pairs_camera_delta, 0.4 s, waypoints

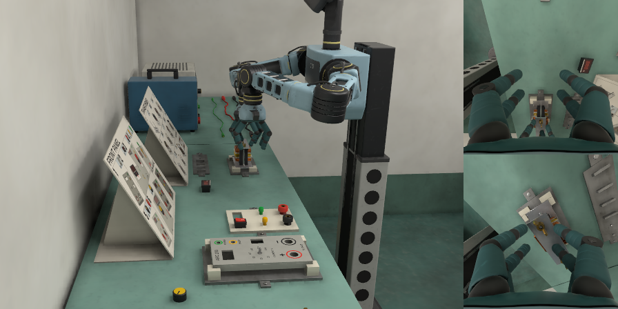R 52 -52 1832, -1 95 31, -90 -15 41, 38, tips 18 -27 131, 19 27 131, -19 27 131, -19 -26 131. L 64 -34 1626, -1 95 31, -100 2 -9, 55, tips 19 36 131, 19 -35 131, -19 -35 131, -19 36 131. Base. Camera 635, 1 -95 -31

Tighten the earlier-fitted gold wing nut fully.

R: position x=+0 y=+3 z=+1 rotation rx=-0.2 ry=+0.3 rz=+0.3 grip=-3 thumb thumb_x=+0 thumb_y=+3 thumb_z=+0 index index_x=+0 index_y=-3 index_z=+0 middle middle_x=+0 middle_y=-1 middle_z=+0 ring ring_x=+0 ring_y=+0 ring_z=+0 | L: position x=+0 y=+0 z=+0 rotation rx=+0.0 ry=-0.2 rz=+0.3 grip=+1 thumb thumb_x=+0 thumb_y=+0 thumb_z=+0 index index_x=+0 index_y=+0 index_z=+0 middle middle_x=+0 middle_y=+0 middle_z=+0 ring ring_x=+0 ring_y=+1 ring_z=+0 | base forward=+0 left=-1 turn_left=+0.0
